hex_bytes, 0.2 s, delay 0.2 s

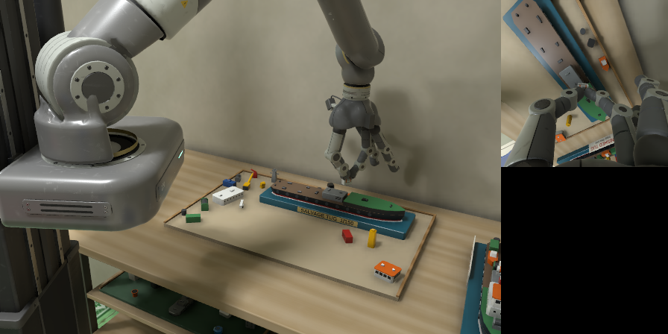R 239 450 1065, 1 100 0, 91 -1 41, 0, tips 0 -12 176, 30 96 176, 0 10 179, -30 107 171. Base. Camera 567, 0 39 92, 100 -1 0

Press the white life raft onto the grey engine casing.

88879B80F80D803597FFF800800800800800800800800800800800800800800800
